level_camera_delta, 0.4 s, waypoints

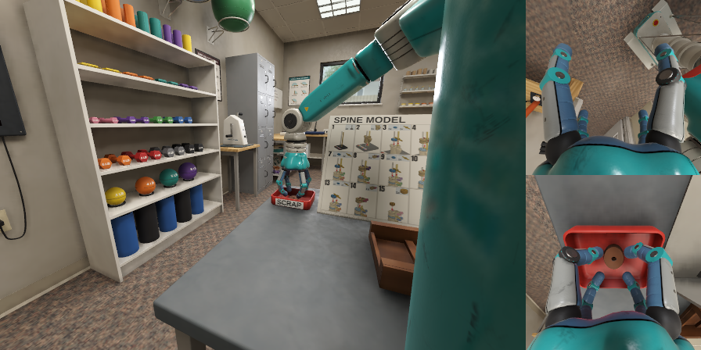R 97 207 586, 0 100 0, 37 0 -93, 43, tips 0 -28 122, 28 0 122, 0 29 122, -29 0 122. L -384 -67 -121, 0 100 0, 62 0 78, 126, tips 0 73 123, 73 0 123, 0 -73 123, -73 0 123. Base. Head -51 15. Camera 241, 0 25 97, 100 0 0

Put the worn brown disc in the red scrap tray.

R495419492500500500503t500497501i502500501m500501501r499500501 L500500500500500500500 B500500500
